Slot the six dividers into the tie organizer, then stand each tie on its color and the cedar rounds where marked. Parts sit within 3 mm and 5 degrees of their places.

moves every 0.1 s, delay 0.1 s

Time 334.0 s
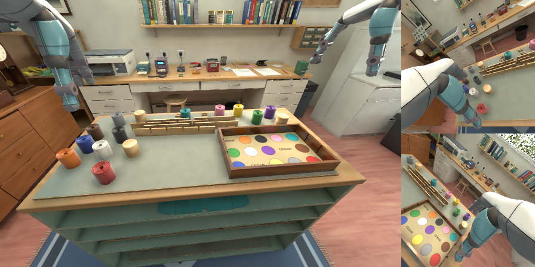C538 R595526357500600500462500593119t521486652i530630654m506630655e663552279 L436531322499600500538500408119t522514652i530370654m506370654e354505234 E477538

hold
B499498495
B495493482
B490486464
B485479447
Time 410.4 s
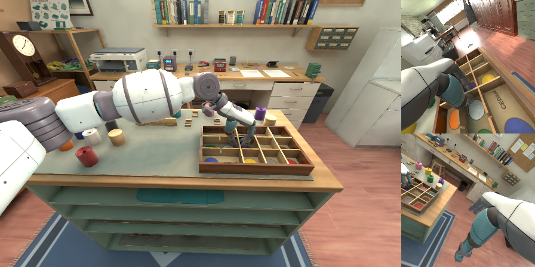C538 R644526299500600500508500600119t521486652i530630654m506630655e670552199 L536595353509599496400509500015t521461653i530426654m505425654e400552320 E504538

L483467508500488501500e482475494
L472471513500484501500e473474489
L463480518500481501500e468480485
L458490520500480500500e465487482
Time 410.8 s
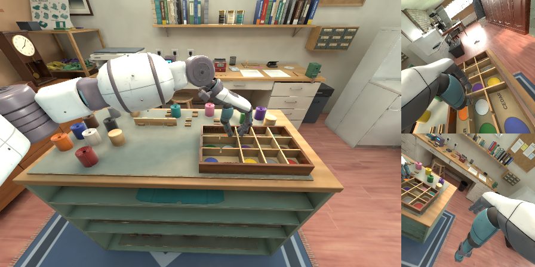C538 R644526299500600500508500600119t521486652i530630654m506630655e670552199 L530584356509600497401508486018t521461653i530423654m505423655e394544318 E504538

L456494521501480501500e466489481
L456498521500480501500e469492481
L457498521500480501500e471492481
L457500521500480501500e474494482
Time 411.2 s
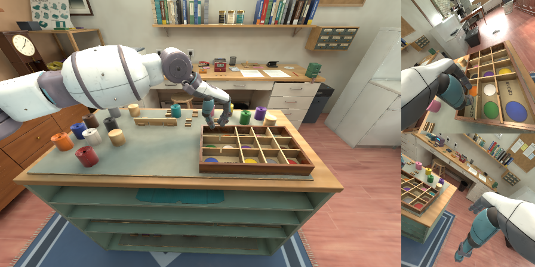C538 R644526299500600500508500600119t521486652i530630654m506630655e670553199 L513581365508600500409508459018t521461653i530423654m505423655e380539310 E504538

L457500521501480501500e477495483
L457500521501480501500e478496483
L457500521500480501500e479495483
L457500522500480501500e484496486
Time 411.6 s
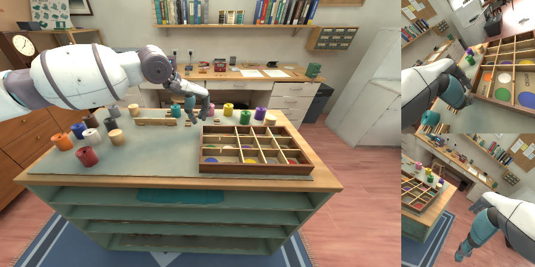C538 R644526299500600500508500600119t521486652i530630654m506630655e670552199 L495580373507600502425507435018t521461653i530423654m505423655e370537303 E504538

L457499522500480502500e484496486
L457501521501480502500e486497487
L457501521501480502500e486498487
L458500521500480501500e490498490
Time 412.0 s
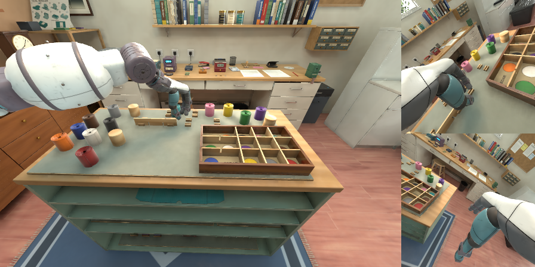C538 R644526299500600500508500600119t521486652i530630654m506630655e670553199 L478580382505600504446506416018t521461653i530423654m505423655e363536297 E504538

L457500521500480501500e491498491
L458501521500480501500e492499492
L458503521501481502500e494500494
L461505520501482502500e496501496
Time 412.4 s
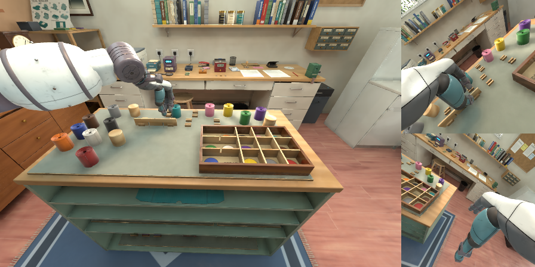C538 R644526299500600500508500600119t521486652i530630654m506630655e670553199 L460581391503600505472506404018t521461653i530423654m505423655e359536293 E504538

L465508518500484502500e497501497
L476512512500488501500
L488513506500493501500
L496509502
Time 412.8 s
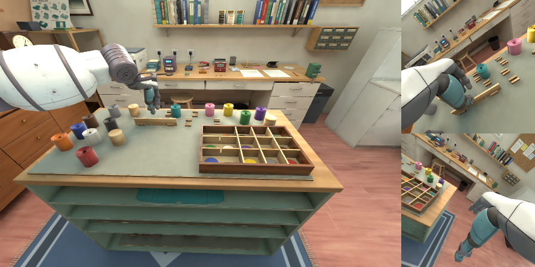C538 R644526299500600500508500600119t521486652i530630654m506630655e670552199 L446584398501600506494506400018t521461653i530423654m505423655e358536291 E504538

L499503501501499500500
hold
hold
hold
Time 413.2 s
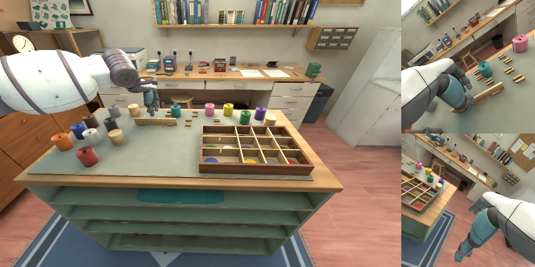C538 R644526299500600500508500600119t521486652i530630654m506630655e670553199 L445586399500600506497506400018t521461653i530423654m505423655e357537291 E504538

hold
L501508500500500501500
L501517499
L500525499
L499526500
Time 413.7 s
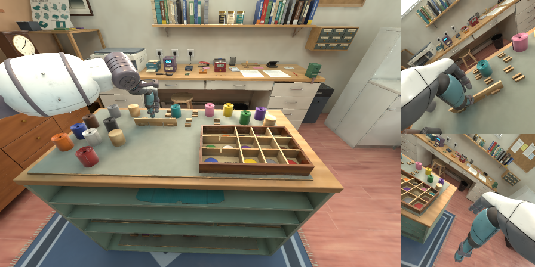C538 R644526299500600500508500600119t521486652i530630654m506630655e670553199 L445589399499600506497506400018t521461653i530423654m505423655e358539291 E504538

L500522500e499506499
L500516500e500503500
L501507500
hold
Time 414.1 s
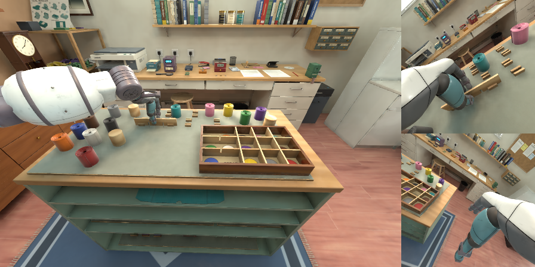C538 R644526299500600500508500600119t521486652i530630654m506630655e670552199 L445598399500600506497506400018t521461653i530423654m505423655e358542291 E504538

hold
hold
Lt500498500i500501500m501502500
Lt500495500i500504500m501506500
Lt500495500i500504500
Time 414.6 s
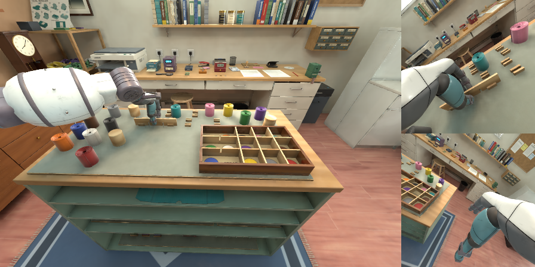C538 R644526299500600500508500600119t521486652i530630654m506630655e670552199 L445598399500600506496506400016t521460653i530423654m506424655e357542291 E504538

Lt500495500i500505500m500506500
Lt500496500i500505500m500506500
Lt500496500i500505500m500506500
Lt500496500i500505500m500501499
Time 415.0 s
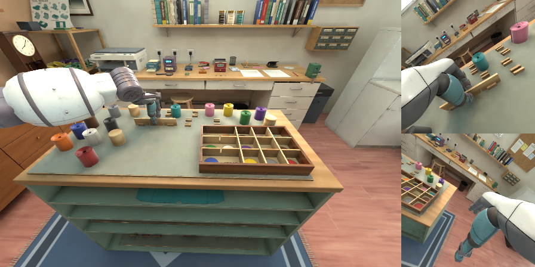C538 R644526299500600500508500600119t521486652i530630654m506630655e670552199 L445598399500600506496506400004t521455653i530430655m506431655e357542291 E504538

Lt500501500i500505500
Lt500497499i500501500m500503499
Lt501492498i500503498m500505499
Lt501488496i500505497m500506498
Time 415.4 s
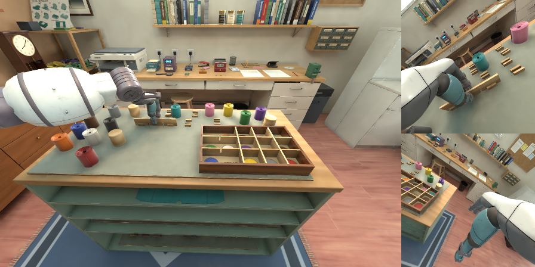C538 R644526299500600500508500600119t521486652i530630654m506630655e670552199 L445598399500600507496506400002t521455654i530432655m506432655e357542291 E504538

Lt501488496
L500499500i499506498
L500492500
L500483499500502500500
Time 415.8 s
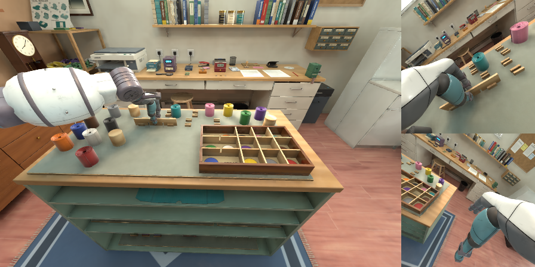C538 R644526299500600500508500600119t521486652i530630654m506630655e670552199 L445598399499600506496506400000t521453653i530433654m506433655e357542291 E504538

L504472497500508500500
L510465494500513499500e497486496
L519467489500517499500
L526473484500519499500
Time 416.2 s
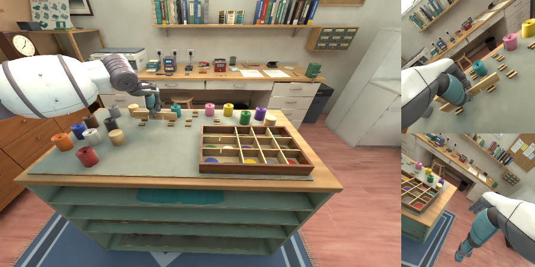C538 R644526300500600500508500600119t521486652i530630654m506630655e670553199 L448587397501600507484507402000t521453653i529432654m506433655e357539290 E504538

L531484481499520500500
L533489480499520500500
L535494480499521499500e503497504
L535496479499521499500
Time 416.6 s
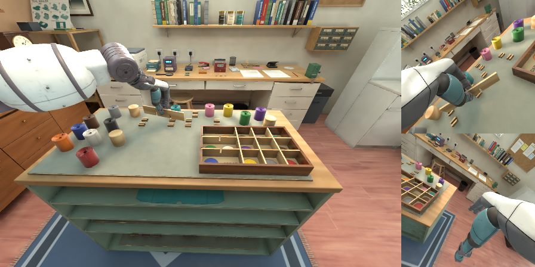C538 R644526300500600500508500600119t521486652i530630654m506630655e670553199 L460581389502600506457506410000t521453653i529432654m506433655e357537291 E504538

L535498478499520499500
L536498478500520499500
L536501478499520499500
L535501479499520500500e513500512
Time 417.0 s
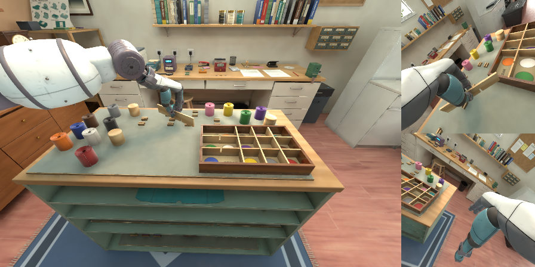C538 R644525299500600500508500600119t521486652i530630654m506630655e670552199 L475578380504600505433506426000t521453653i529432654m506433655e360536293 E504538

L535500479499520499500
L536500479499520499500
L536502478499520499500
L536501479499520500500e518505516
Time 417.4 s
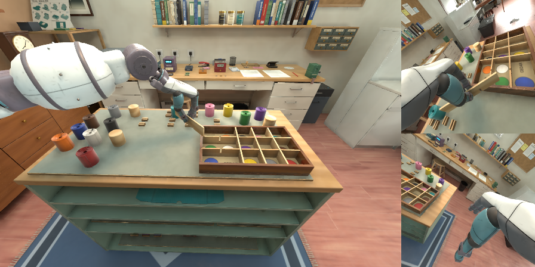C538 R644526300500600500508500600119t521486652i530630654m506630655e670553200 L489580372506600502415506447000t521453653i529432654m506433655e365538299 E504538

L535501479499520500500e519503516
L535501479499520499500e522504517
L536501479499520499500
L535503479499519500500
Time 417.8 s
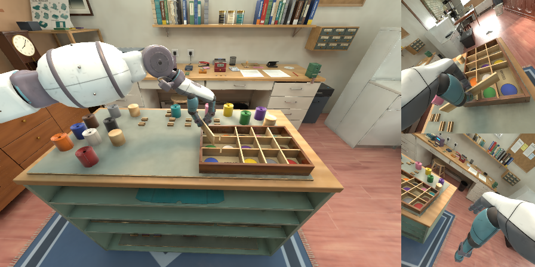C538 R644526299500600500508500600119t521486652i530630654m506630655e670552199 L504579363506600500404506473000t521453653i529432654m506433655e373539305 E504538

L534505480499519500500
L532506482499518499500e526508516
L523510487499513499500e519508511
L513511492500508500500
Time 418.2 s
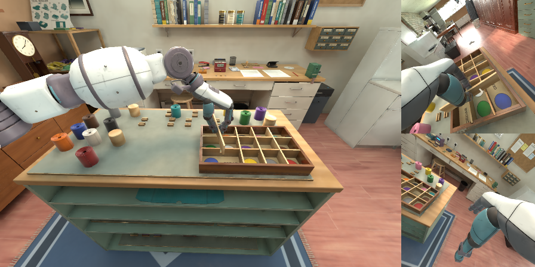C538 R644526299500600500508500600119t521486652i530630654m506630655e670552199 L517582354506600497400506499000t521453653i529432654m506433655e384543312 E504538

L504507496
L501503499
hold
hold
hold
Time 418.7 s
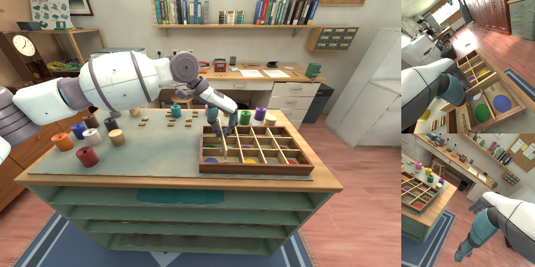C538 R644526300500600500508500600119t521486652i530630654m506630655e670553199 L519584353506600497400506504000t521453653i529432654m506433655e387545314 E504538

L499501500499502500500
L498502500499504500500
L499504500499505500500
L500503500
L500502500500501501500
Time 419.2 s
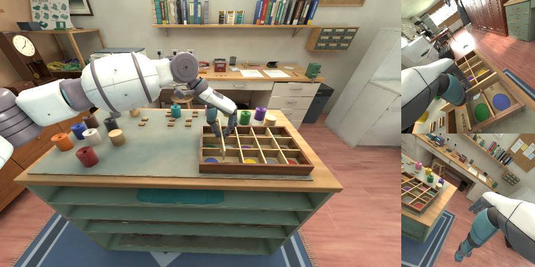C538 R644526300500600500508500600119t521486652i530630654m506630655e670553199 L519585353506600496401506508000t521453653i529432654m506433655e388546315 E504538

hold
hold
hold
hold
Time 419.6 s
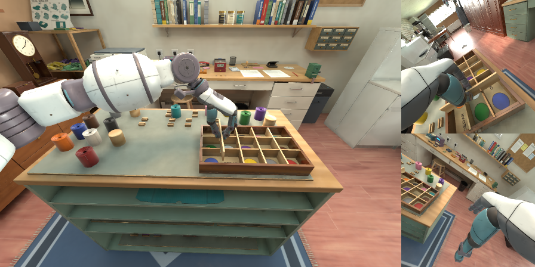C538 R644526300500600500508500600119t521486652i530630654m506630655e670553199 L518586353505600496401506509000t521453653i529432654m506433655e388546315 E504538

L500501500t500489497i500507498m500504499
L501503500500501500500
L501504501
L501504501
L500504501501500500500
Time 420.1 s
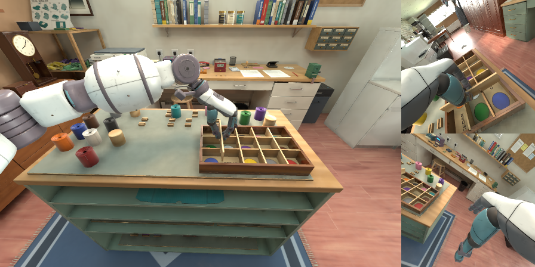C538 R644526300500600500508500600119t521486652i530630654m506630655e670553199 L519587353505600496401506510000t521453653i530433655m505433655e389547315 E504538

L500505500
L499505500502500499500
L500506499
L500506499502500500500
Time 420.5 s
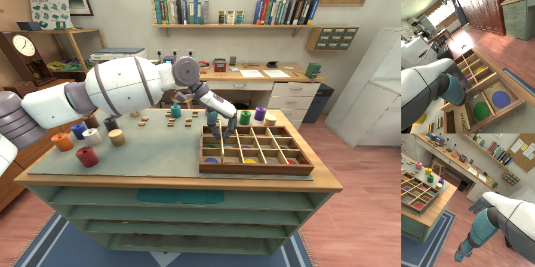C538 R644526300500600500508500600119t521486652i530630654m506630655e670553199 L519588354505600497401506510000t521453653i530433655m505433655e388548315 E504538

L500506499
L500506500501500500500
L500507500501500500500
L500506500
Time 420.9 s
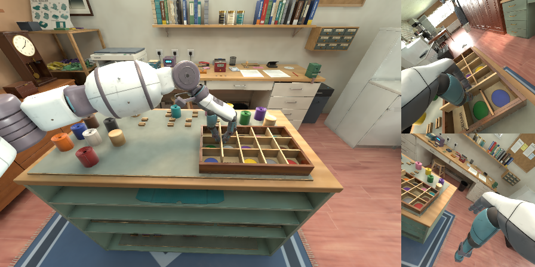C538 R644526300500600500508500600119t521486652i530630654m506630655e670553199 L519591353506600499401506510000t521453653i530433655m505433655e388549314 E504538

L500506499
L500506500e497498499
L500506500e497498499
L500505501e498502499
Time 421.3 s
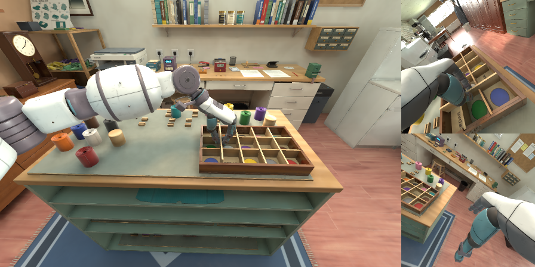C538 R644526299500600500508500600119t521486652i530630654m506630655e670553199 L519594353506600500401506510000t521453653i530433655m505433655e387549314 E504538

L500506500
L500507500
L500506500
L500505500
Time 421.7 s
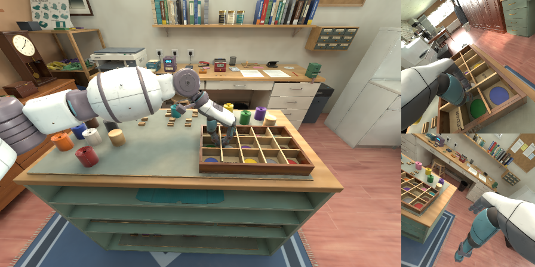C538 R644526299500600500508500600119t521486652i530630654m506630655e670552199 L519596353506600500401506510000t521453653i530433655m505433655e387550314 E504538

hold
hold
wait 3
Lt500492498i500505498m500503499
Lt500498499i500501499m500501499
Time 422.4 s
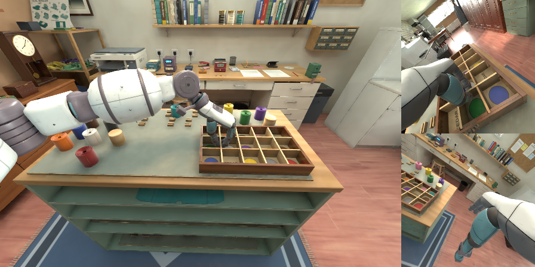C538 R644526299500600500508500600119t521486652i530630654m506630655e670552199 L519597353506600500401506510000t521453653i530433655m505433655e387551314 E504538

Lt500501500i500499500m500499500
hold
Li500499500m500499500
Lt500501500i500499500m500499500
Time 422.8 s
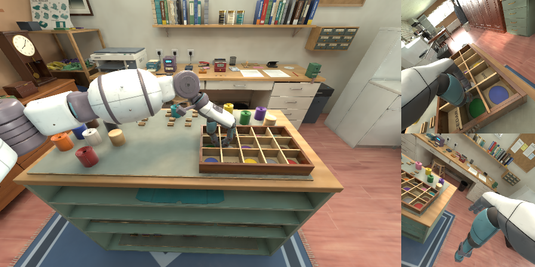C538 R644526299500600500508500600119t521486652i530630654m506630655e670552199 L519597353506600500401506510004t521455654i530431655m505432655e387551314 E504538

L500499500t500503500i500496500m500496500
L500497500t500507500i500493500m500492500
L500489500t501509500i500491500m500490500
L498480500t501510500i500490500m500489499
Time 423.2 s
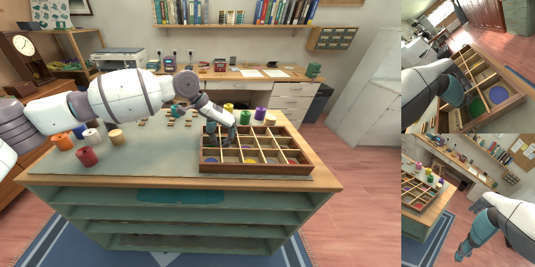C538 R644526299500600500508500600119t521486652i530630654m506630655e670552199 L519596353506600500401506510014t521460654i530426655m505426655e387551314 E504538

L489469502500498500500t500510500i500490500m501490499e491483496
L476465504500496500500t500510500i500489500m501489500e481480490
L459470506500494500500t500511500i500489500m500489500e469484482
L447481507500493500500t500511500i500489500m500489500e463492476
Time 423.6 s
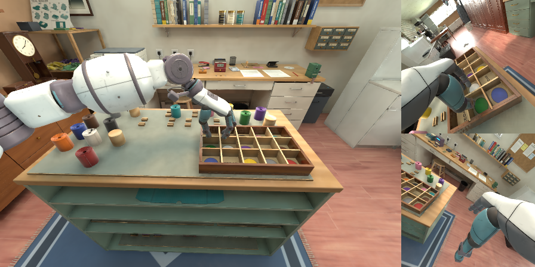C538 R644526299500600500508500600119t521486652i530630654m506630655e670553199 L512584354506600500400505506040t521472654i530412655m506412655e384545312 E504538

L441491509500492500500t500512500i500489500m500490500e459497471
L440495510499492500500t500510500i500491500m500491500e460498469
L440500509499492501500t500505500e462499468
L441499509499492501500e467499469
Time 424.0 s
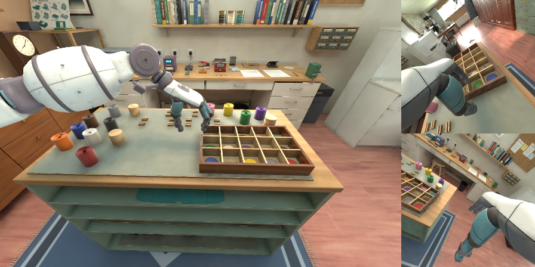C538 R644525299500600500508500600119t521486652i530630654m506630655e670552199 L489580358506600501400506495066t521486654i530399655m506399655e368543301 E504538

L441500509500492501500e468500468
L440500510500492501500e470499468
L439501509500492501500e472500467
L440499510499492501500e475499468
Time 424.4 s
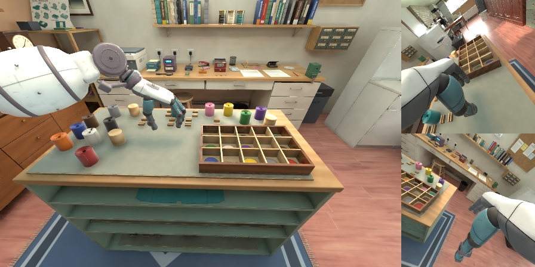C538 R644525299499600500508500600119t521486652i530630654m506630655e670552199 L465580362505600501401505484068t521486654i530398655m506398655e354542288 E504538

L440500509499492501500e478499470
L440501509499492501500e479499470
L440500509500492501500e481499471
L440499509500492501500e484498474
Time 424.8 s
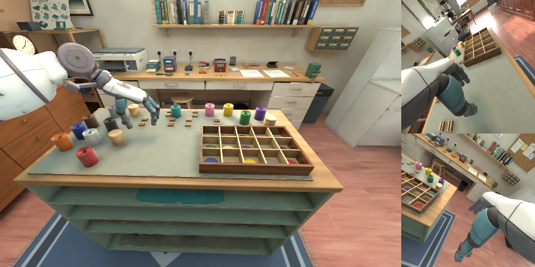C538 R644526299500600500508500600119t521486652i530630654m506630655e670553199 L440581366505600501404505473068t521486654i530398655m506398655e345543275 E504538

L440500509500492501500e486499476
L441500509500491501500e487498476
L441500509500492501500e489499479
L440500509500492501500e491498482
